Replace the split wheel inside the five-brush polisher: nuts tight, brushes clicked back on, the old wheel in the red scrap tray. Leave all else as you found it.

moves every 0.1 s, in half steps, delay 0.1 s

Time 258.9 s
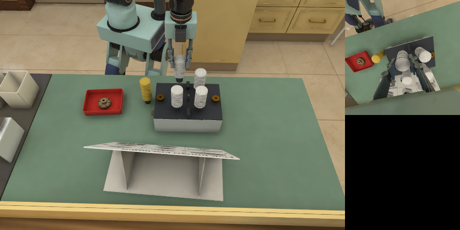C556 R505656407500600501600500497039e436554452

R494510490
R499506498
R500504500
hold
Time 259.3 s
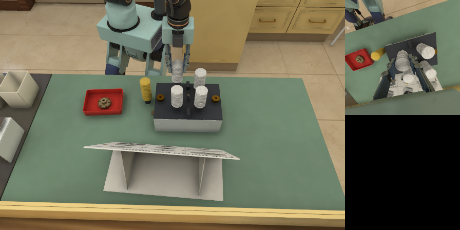C556 R504658405500600500600500497039e436555450

hold
hold
R500508500
R501516502
R501518502
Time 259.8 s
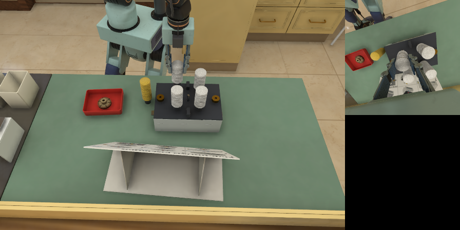C556 R504659405500600500600500497039e436555449

R502514499
hold
R500502500
hold
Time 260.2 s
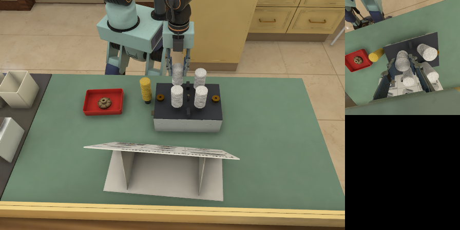C556 R504662405500600500600500497039e436556448

hold
R500510500
R500522500
R500526500
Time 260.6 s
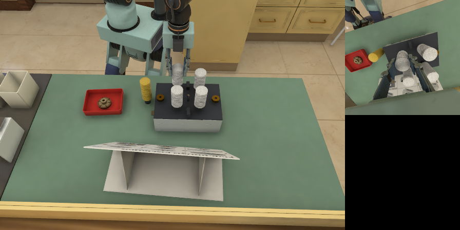C556 R504662405500600500600500497039e436556447

R498530501
R498526501
R499526498
R499520498
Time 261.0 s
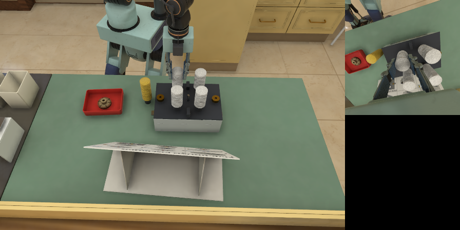C556 R504667405500600500600500497039e437557445

R498520501
hold
hold
R499506498e495504494
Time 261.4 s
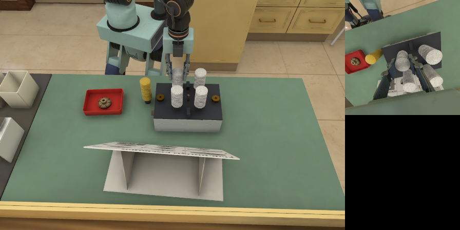C556 R504668405500600499600500497039e437558445

R499496498e492502499
R498494501
hold
R500496500
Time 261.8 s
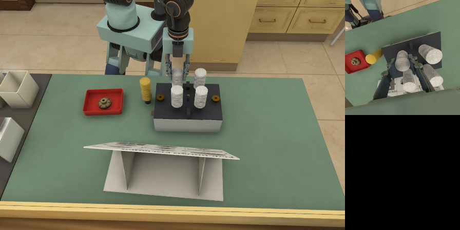C556 R504668404500600500600500497039e436558445

hold
R500500500
hold
hold
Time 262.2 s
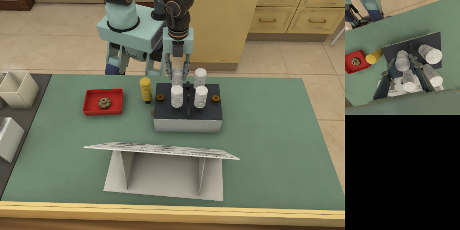C556 R504668405500600500600500497039e436558445

hold
R500500500500500500518
hold
hold
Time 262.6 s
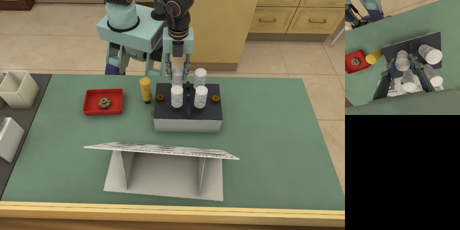C556 R504668405500600500600500497045e436558445

hold
hold
hold
R500472500
R500442500
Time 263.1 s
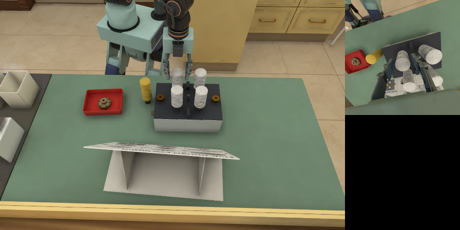C556 R504668405500600500600500497058e436558445

R496420501
R487418503e491480545
R461450509e483480551
R432490513e478480561
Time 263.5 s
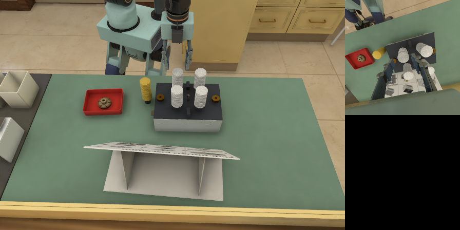C556 R503652405500600500600500497058e435553454

R419524516e480484556
R418542514e482488547
R419550513e481492537
R422554513e481496524
